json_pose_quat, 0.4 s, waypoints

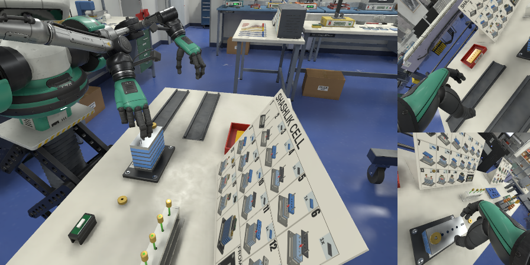R 424 -41 142, 0 0 -100, 74 -67 0, 50, tips 15 14 124, 24 79 126, 6 79 126, -10 40 66, -22 39 60. L 415 321 183, 0 -1 -100, -98 21 0, 77, tips 15 -1 124, 24 -93 125, 7 -93 126, -10 -40 66, -22 -39 59. Base. Camera 777 -516 496, -30 78 -54, 93 36 0
{"right": {"position": [0.424, -0.041, 0.142], "rotation": [0.000, 0.914, 0.405, 0.001], "gripper": 0.050, "thumb": [0.015, 0.014, 0.124], "index": [0.024, 0.079, 0.126], "middle": [0.006, 0.079, 0.126], "ring": [-0.010, 0.040, 0.066], "little": [-0.022, 0.039, 0.060]}, "left": {"position": [0.415, 0.321, 0.183], "rotation": [0.003, 0.628, -0.778, 0.001], "gripper": 0.077, "thumb": [0.015, -0.001, 0.124], "index": [0.024, -0.093, 0.125], "middle": [0.007, -0.093, 0.126], "ring": [-0.010, -0.040, 0.066], "little": [-0.022, -0.039, 0.059]}, "base": [0.000, 0.000, 0.000]}

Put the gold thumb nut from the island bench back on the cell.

{"right": {"position": [0.432, -0.136, 0.131], "rotation": [0.002, 0.799, 0.602, -0.001], "index": [0.023, 0.079, 0.126], "ring": [-0.010, 0.040, 0.065], "little": [-0.021, 0.039, 0.060]}, "left": {"position": [0.415, 0.322, 0.182], "thumb": [0.015, 0.000, 0.124], "ring": [-0.010, -0.041, 0.065], "little": [-0.021, -0.039, 0.059]}}
